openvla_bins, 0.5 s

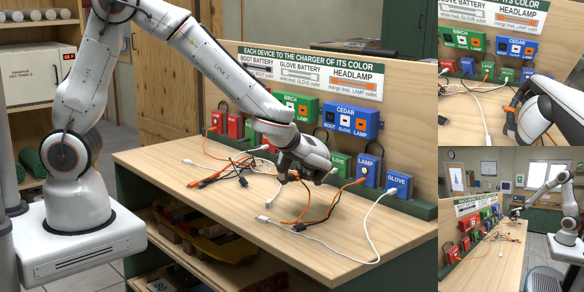R 202 93 1353, -11 74 67, 92 -17 35, 0, tips 24 53 154, 26 80 156, 9 64 89, -14 61 79, -31 60 72. Base. Camera 570, -2 -95 -30

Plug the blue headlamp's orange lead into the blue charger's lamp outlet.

143 112 124 121 197 130 0 130 137 122 130 120 122 128 128 128 128 128 128 128 128 128 128 128 128
